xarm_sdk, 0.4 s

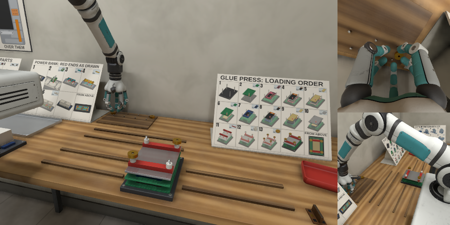R 689 -13 48, 0 3 -100, 55 83 3, 37, tips 0 -27 146, 25 -8 147, 15 21 147, -16 21 146, -25 -8 146. Base. Camera -199 -474 361, 93 19 -32, 21 -98 4
arm.set_servo_cartesian([689.1, -12.9, 48.5, 178.3, -0.8, 146.5])
arm.set_gripper_position(197)
arm.move_thumb(0.0, -26.6, 146.5)
arm.move_index(25.1, -8.0, 146.6)
arm.move_middle(15.4, 21.0, 146.5)
arm.move_ring(-15.6, 21.3, 146.5)
arm.move_little(-24.7, -7.7, 146.4)
base.move(0.0, 0.0, 0.0)

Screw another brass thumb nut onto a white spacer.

arm.set_servo_cartesian([694.1, 4.2, 40.3, 173.9, -2.2, 146.6])
arm.set_gripper_position(199)
arm.move_thumb(0.0, -26.4, 146.8)
arm.move_index(25.5, -7.7, 146.3)
arm.move_middle(15.6, 21.3, 146.7)
arm.move_ring(-15.6, 21.4, 146.4)
arm.move_little(-24.5, -8.2, 146.3)
base.move(0.0, 0.1, 0.0)
